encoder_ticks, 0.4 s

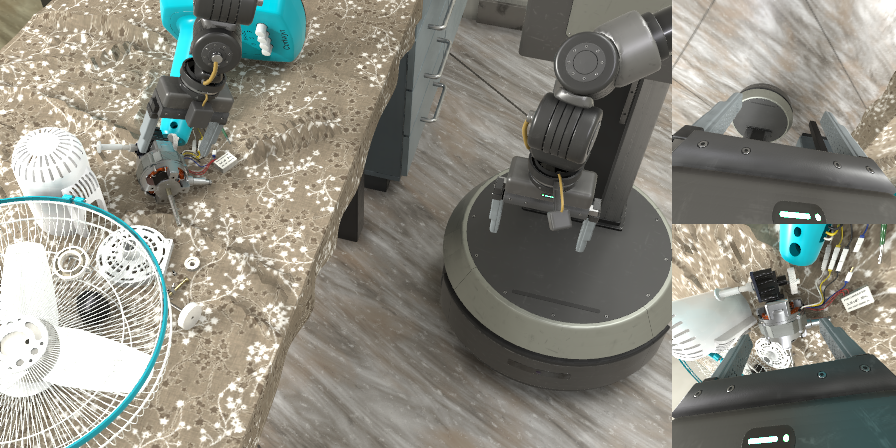R joints -32 111 21 99 -68 -10 72, 471 -665 95, 27 -36 -89, -55 70 -45, 94. L joints 128 -19 -129 75 -46 47 -170, 521 -83 144, 0 0 -100, 0 -100 0, 110. Torso joints 560. Camera 1344 -108 1160, -59 -19 -79, -29 96 -2
1689,3310,2290,3172,1279,1936,2872,94,3503,1835,581,2906,1530,2578,119,110,560

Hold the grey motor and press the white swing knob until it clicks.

1676,3312,2291,3163,1289,1937,2877,94,3503,1834,581,2906,1530,2579,119,110,560
